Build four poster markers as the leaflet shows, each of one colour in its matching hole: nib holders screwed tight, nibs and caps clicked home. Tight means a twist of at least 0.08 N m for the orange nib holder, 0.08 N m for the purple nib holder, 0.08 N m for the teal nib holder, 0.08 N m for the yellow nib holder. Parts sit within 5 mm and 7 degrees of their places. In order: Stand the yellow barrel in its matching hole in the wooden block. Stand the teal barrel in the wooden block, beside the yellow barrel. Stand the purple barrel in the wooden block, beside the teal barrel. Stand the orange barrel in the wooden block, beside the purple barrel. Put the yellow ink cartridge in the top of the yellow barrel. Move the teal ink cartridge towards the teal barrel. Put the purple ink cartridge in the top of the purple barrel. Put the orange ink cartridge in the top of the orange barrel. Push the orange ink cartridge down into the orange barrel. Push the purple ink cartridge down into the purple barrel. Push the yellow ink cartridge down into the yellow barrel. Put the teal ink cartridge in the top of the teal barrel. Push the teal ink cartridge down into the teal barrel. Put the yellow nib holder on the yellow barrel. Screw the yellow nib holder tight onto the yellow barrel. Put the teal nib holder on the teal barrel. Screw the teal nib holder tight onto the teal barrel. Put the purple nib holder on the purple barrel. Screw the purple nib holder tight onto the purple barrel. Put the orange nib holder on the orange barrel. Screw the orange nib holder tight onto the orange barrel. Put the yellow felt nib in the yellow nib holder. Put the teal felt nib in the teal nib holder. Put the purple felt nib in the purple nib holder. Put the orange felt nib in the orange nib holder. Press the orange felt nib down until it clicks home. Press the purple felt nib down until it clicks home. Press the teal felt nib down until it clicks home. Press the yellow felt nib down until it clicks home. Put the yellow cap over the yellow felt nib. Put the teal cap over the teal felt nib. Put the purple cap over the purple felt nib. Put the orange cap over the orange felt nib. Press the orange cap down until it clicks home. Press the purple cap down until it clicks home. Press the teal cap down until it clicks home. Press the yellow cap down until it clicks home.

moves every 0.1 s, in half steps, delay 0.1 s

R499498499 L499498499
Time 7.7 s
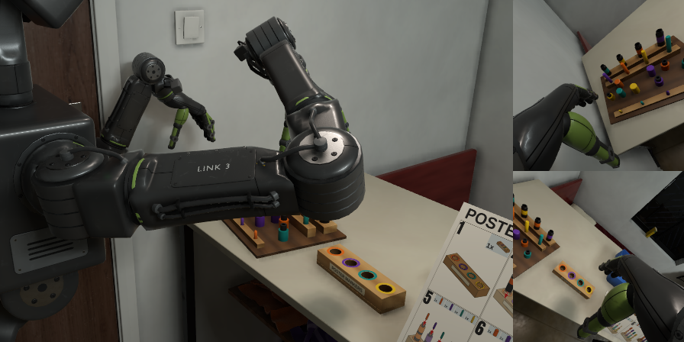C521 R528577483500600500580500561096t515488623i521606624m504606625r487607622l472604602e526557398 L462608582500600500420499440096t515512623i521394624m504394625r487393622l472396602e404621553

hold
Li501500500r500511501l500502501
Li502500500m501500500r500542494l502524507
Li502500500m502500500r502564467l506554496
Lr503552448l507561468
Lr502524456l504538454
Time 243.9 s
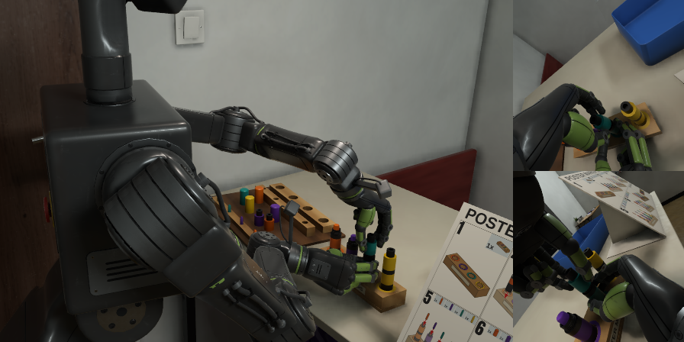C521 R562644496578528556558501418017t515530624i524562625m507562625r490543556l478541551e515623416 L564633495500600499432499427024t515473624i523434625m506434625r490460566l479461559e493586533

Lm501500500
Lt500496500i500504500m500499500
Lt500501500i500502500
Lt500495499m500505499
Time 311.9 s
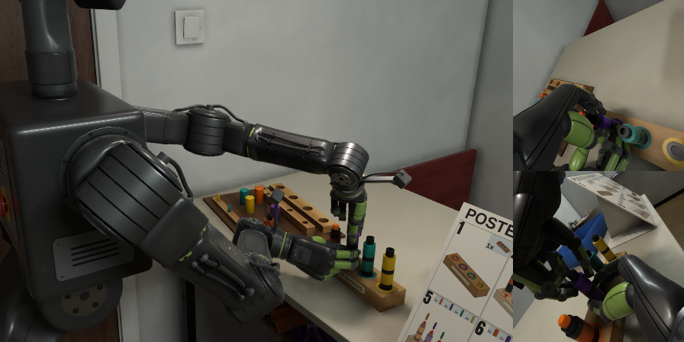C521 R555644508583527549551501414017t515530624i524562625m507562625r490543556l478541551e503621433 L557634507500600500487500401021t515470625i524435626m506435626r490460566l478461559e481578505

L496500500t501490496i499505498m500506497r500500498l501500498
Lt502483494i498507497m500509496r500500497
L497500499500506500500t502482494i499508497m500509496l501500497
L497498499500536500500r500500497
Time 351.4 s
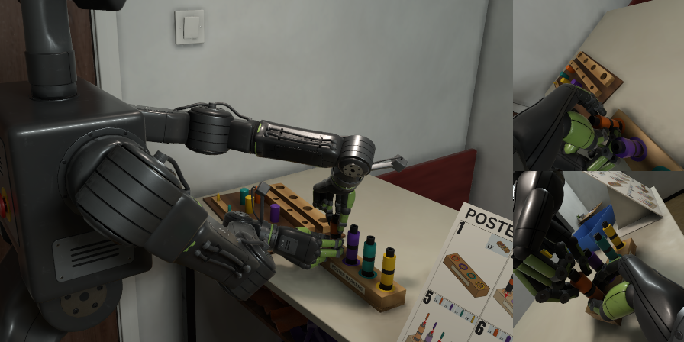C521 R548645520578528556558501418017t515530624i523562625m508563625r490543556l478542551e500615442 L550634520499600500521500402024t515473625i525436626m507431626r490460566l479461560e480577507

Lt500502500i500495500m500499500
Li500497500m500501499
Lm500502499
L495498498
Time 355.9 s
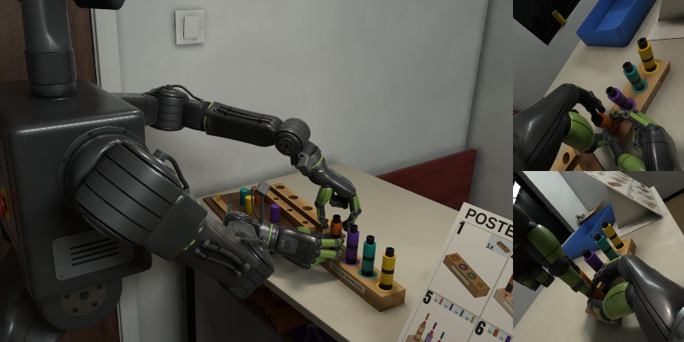C521 R548645520579527555557501418017t516530624i524563625m504561624r490543556l478542551e499615443 L549635520499600499402499482031t515476624i524430626m506430625r490461564l479461557e454576544

L500498496500404500500
L500498496500398500500r500499501
L501498497501396502500l500500501e564504433
L501496497501398502500
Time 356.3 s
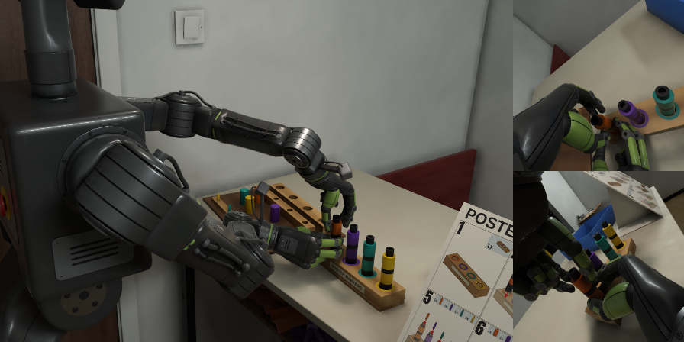C521 R548645520579527555557501418017t516531624i524563625m505561624r490543556l478542551e499615443 L549635520500600499438499421031t515476624i524430626m506430625r490460566l479461559e464578534

Rt503530488i497486495m500487495 L501496497501398502500t500497500i500504500m500503500
L498498496501406502500t500495500i500506500m500505500
L498500496501418502500i500506500
L498500496501430502500t500499500i500506500m500505500
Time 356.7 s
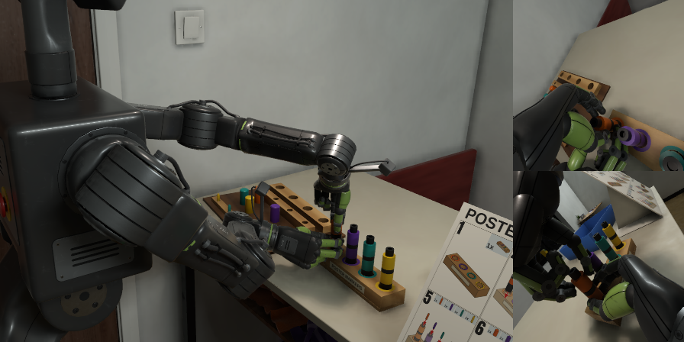C521 R548644520579527556557501418017t516530624i523563625m505561625r490543556l478542551e499615443 L550634520500600499502499400023t515473624i524435626m506434625r490460566l478461559e476579515

L497498497501458502500t500501500i500506500m500505500
Li500506500m500502500
L497498499500498500500t501495499i499502499m500501499
L497498499t501487497i499504498m500503498r500500498l500499498
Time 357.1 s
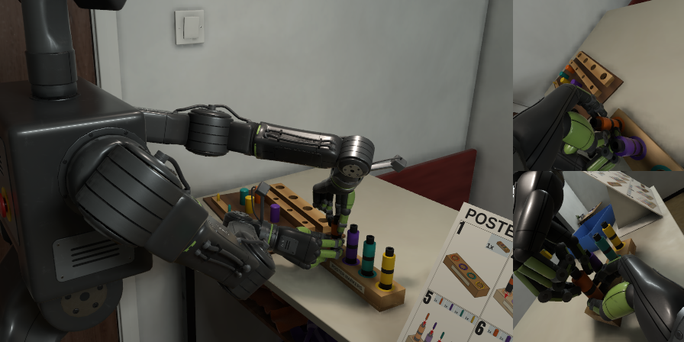C521 R548644520579527555557501418017t516531624i523563625m505562625r490543556l478542551e499615443 L550634520499600500521500402021t515474624i524440626m506437625r490460566l478461559e480578507

Lt502483495i498506497m500506497r500500497l501500497
Lt501488497i499506498m500505498l501499497
Li499507498m499506498r500500497l501499498
L496496500r500500497l501500498
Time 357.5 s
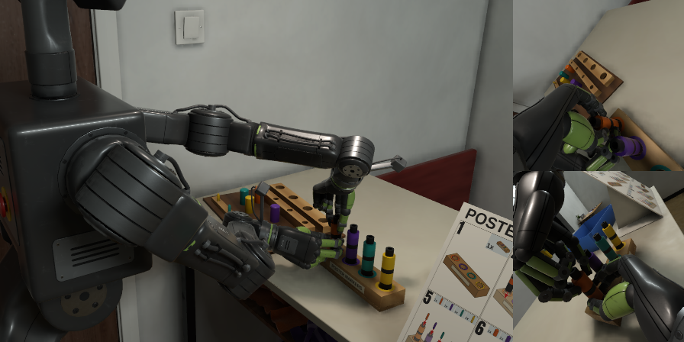C521 R548644520579527556558501418017t516531624i523563625m505562625r490543556l478542551e499615443 L550634520500600500521500402018t515471624i524439625m506437625r490460563l479460556e480578507

Ll500500498
Rt502530488 Lm500506498r500500497l500500498
hold
L497496499r500499497l500499498
hold
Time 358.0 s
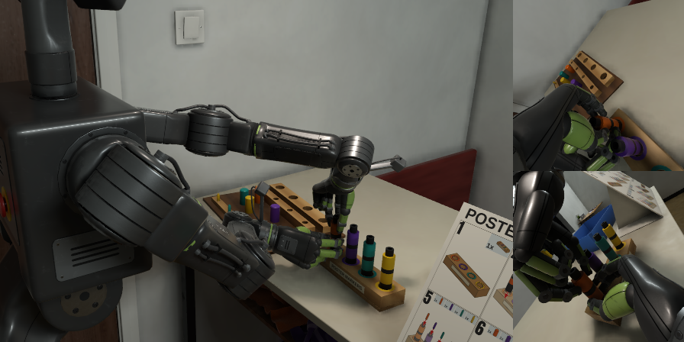C521 R548644520579527556558501418017t516531624i523563625m505562625r490543556l478542551e499615443 L550634520500600500521500402018t515471624i524439625m506437625r491460559l479460554e480578508

L497496499500518500500t500488497l500499498
L497498499500548500500t500487497r499499499e474500564
R499498498 L497498499500570500500t500486496i498507497m500507497r499499499l500499499
L497498499500584500500t500484495i498508497m500508497
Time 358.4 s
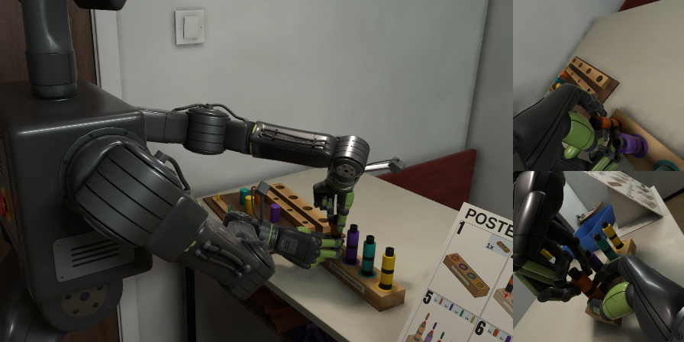C521 R548644520578527556558501418017t516531624i523563625m505562625r490543556l478542551e499615443 L550634520499600500499500400018t515471624i524440625m506437625r490459557l478459552e475578519

L497498499500596500500r500499499
Rt501530488 L497498499499602498500e438494586
L497498499497604499500r500498499
L497498499498606501500
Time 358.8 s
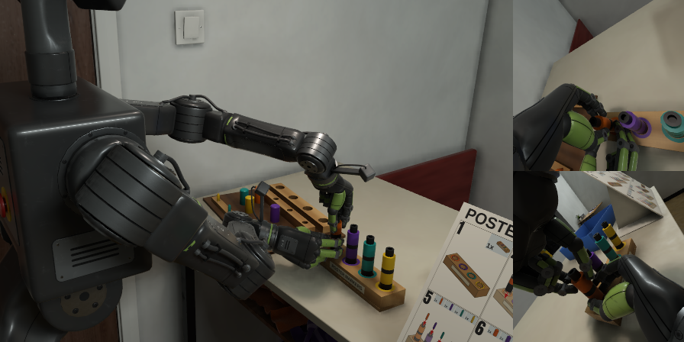C521 R548644520579527556558501418017t515530624i523563625m505562625r490543556l478542551e499615443 L550635520499600500434499425017t515471624i524440625m506437625r490458556l478458551e462577536

L499498498500604500500e449494549
L499496498499594498500e462488535
L499496498499584498500
L500496500499576498500
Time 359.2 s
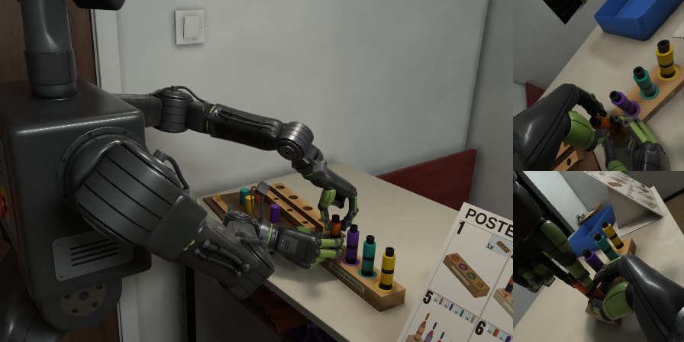C521 R548644520579527555557501418017t514530624i523562625m505562625r490543556l478542551e499615443 L549635520498600500401498488017t515471624i524440625m506437625r490457556l478458551e454576544

L500496500497572499500
L500496500497572499500
L502496499499574498500
L503498501500576500500
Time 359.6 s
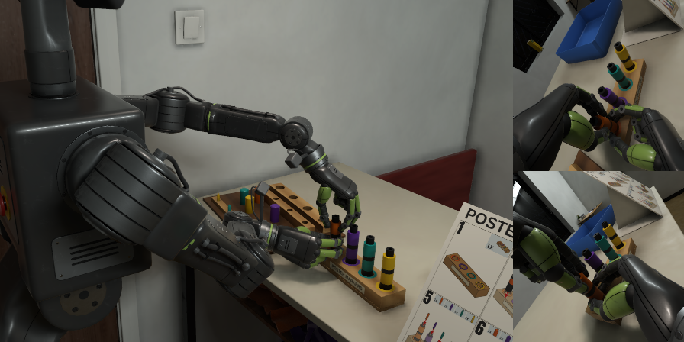C521 R548644520579527555557501418017t514530624i523562625m505562625r490543556l478542551e499615443 L549635520499600500409499541017t515471624i524440625m506437625r490457556l478458551e455579542

L500496500500578500500
L499496498497564499500t499492498i499504499m500504498
L498496496497534499500t500501500i500501500m500501500
L499496498500508500500t500502500i500498500m500498500
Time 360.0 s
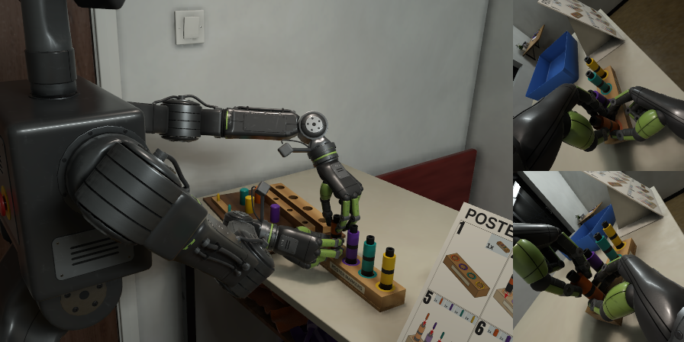C521 R548644520579527555557501418017t514530624i523562625m505562625r490543556l478542551e499615443 L550635520499600499439500579018t515471624i524439625m506437625r490457556l478458551e464580533

L499496498502492499500t500504500i500496500m500496500
L500496500502470499500t499505500i500492500m500494500r500501502l500501501e474498528
L498498501501442502500t499505500i499492499r500502505l501502505
L496498502501426502500t499502500i500495500r500501504l500501503
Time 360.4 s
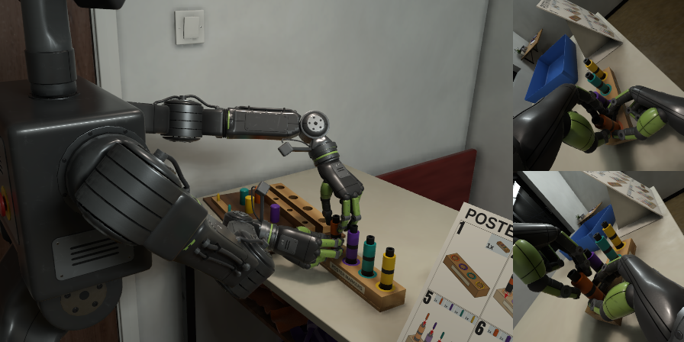C521 R548644520579527555557501418017t514530624i523563625m505562625r490543556l478542551e499615443 L550634521499600500428499569028t515476624i524433626m506432625r490457557l478459552e459580539

L497496499500424500500i500499500r500502506l501501505
L498496496499426498500t500499500r500501505l500501504
L500498494499426498500e487494512
L500498494500424500500r500500502l500501502e497522497
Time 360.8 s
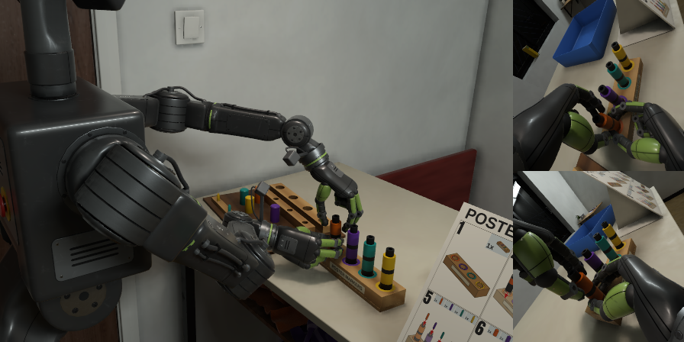C521 R548644520579527555557501418017t514530624i523562625m505562625r490543556l478542551e500615443 L549634521499600500402499521032t515477624i524430625m506430625r490459564l478461558e453576545

L500498494500420500500r500500502e507540484
L501496497500412500500
L501498497500408500500
L501498497500406500500
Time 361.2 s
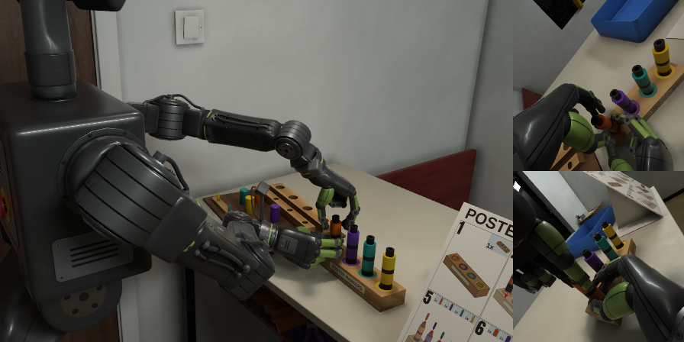C521 R548644520579527555557501418017t514530624i523562625m505562625r490543556l478542551e500615443 L549635520499600499408499462031t515476624i524430625m506430625r490459566l478461559e457582540

L501498497503406501500t500496500i500505500m500505500
L501498497503406501500
L500498496501416502500i500505500m500506500e556500430
L498498496501450502500t500501500i500505500m500506500
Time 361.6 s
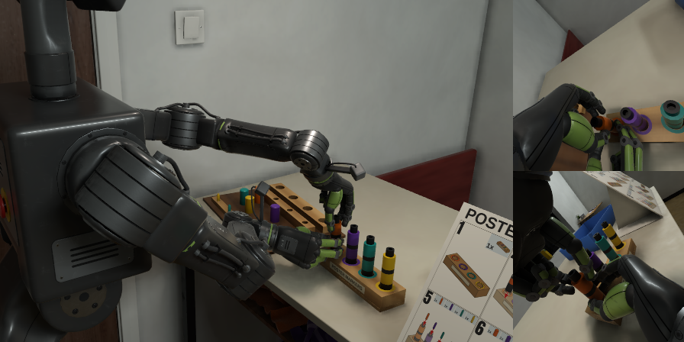C521 R548644520579527555557501418017t514530624i523563625m505562625r490543556l478542551e500615443 L550634520500600499452500412024t515474624i524435625m506434626r490459566l478461559e468584527

L497498497i500505500m500506500
Rt503530488i498485494 Li500505500m500501499
hold
L497500497500510500500t501494499i499503499m500505498r500500499
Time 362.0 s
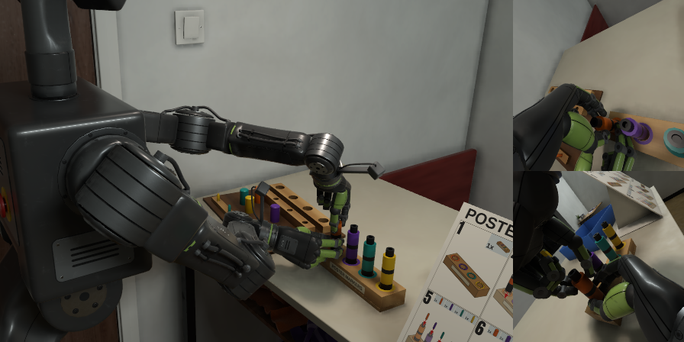C521 R548644520579527555557501418017t514530624i524563625m505562625r490543556l478542551e500615443 L550634520500600500465500406022t515475624i524439626m507437626r490459566l478461559e469583525

L499500498498544501500t501487497i498506497m499509497r500500497l501499498
L499502498498574501500t502480495i498510496m499512496e458496556
L497500499500586500500r500500497l501499497
L497500499500588500500r500500497
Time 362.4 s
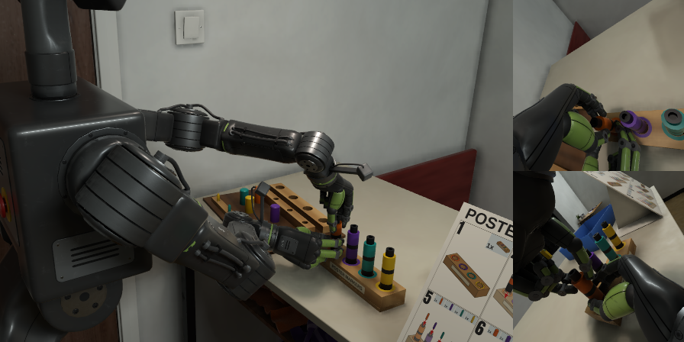C521 R548644520579527556558501418017t515530624i524562625m505562625r490543556l478542551e500615443 L550635520499600500434499425018t516472624i524440625m506439625r490459564l479460557e462583535

L499500498500588500500t500482494l500500498
L499500498498588501500t498482494r500500497l500500498
L499500498497588499500e472492526
L500500500499582498500t496482495r500500497l500499498e485484517
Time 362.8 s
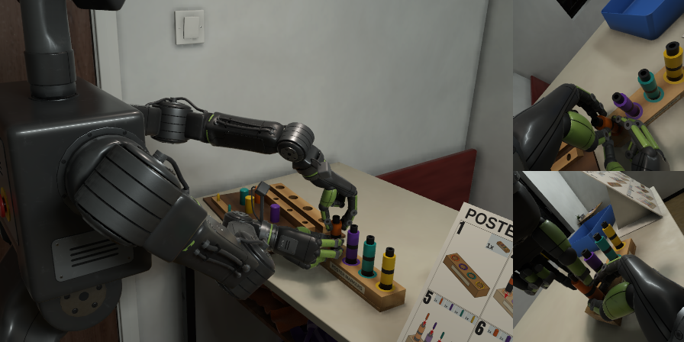C521 R548644520579527555557501418017t515530624i524562625m505562625r490543556l478542551e500615443 L550635520498600499402498481017t519472624i524440625m506440625r490459560l479460555e454582543

L500498500499562498500
L499498498500540500500t494482495m500507497r500499497l500499498
L498498496500520500500
Rm501489496 Lt492482494l500499498
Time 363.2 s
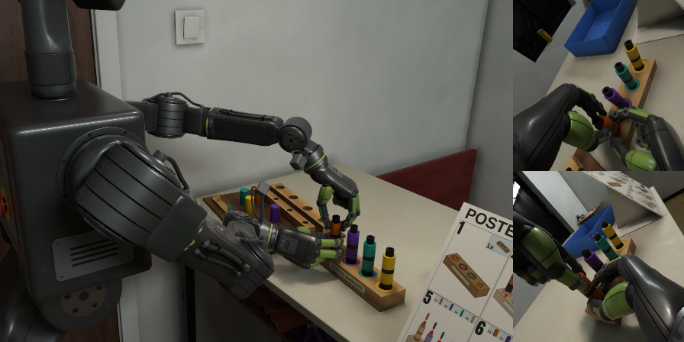C521 R548645520579527555557501418016t516530625i524562624m505561624r490543556l478542551e499615443 L550635520499600499402499520017t520472624i524439625m505441625r490459557l478459552e453581543

Lr499499499
hold
Lt491482494r500498499
hold
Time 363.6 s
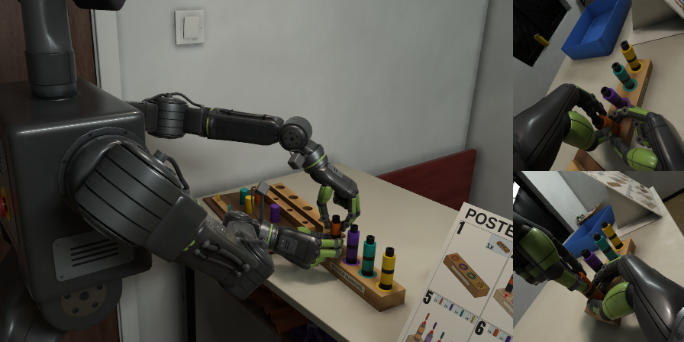C521 R548645520579528555557501418017t516530625i524562624m506561624r490543556l478542551e499615443 L550635520499600499402500521017t519472624i524439625m505441625r490458556l478458551e453581544

L498500496
L500500496t491482494m501507497
hold
hold
